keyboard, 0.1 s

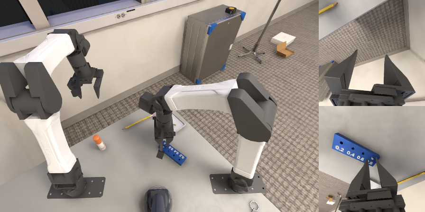R 18 606 289, 0 100 0, -100 0 -4, 21. L -311 503 473, 0 100 4, -100 0 -1, 75. Camera 1441, 0 77 64, 100 0 0

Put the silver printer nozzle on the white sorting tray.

R> f1
